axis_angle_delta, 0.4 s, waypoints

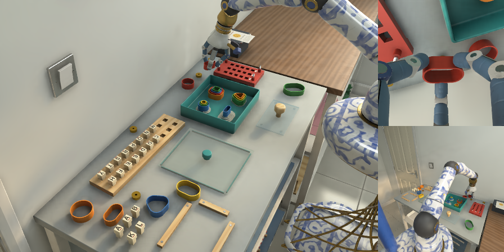R 697 -25 82, 23 6 -97, 70 68 21, 35, tips 0 -25 146, 23 12 146, -21 13 147. Base. Camera 132 1190 864, 37 -68 -64, -87 -49 2

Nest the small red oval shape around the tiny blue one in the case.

position: -10.4 11.6 0.0; rotation: 0.01 0.04 1.00 14.9; gripper: 2.0; thumb: 0.0 0.2 -0.1; index: -0.4 -0.1 -0.1; middle: 0.5 -0.3 -0.2
base: 0.0 0.0 0.0
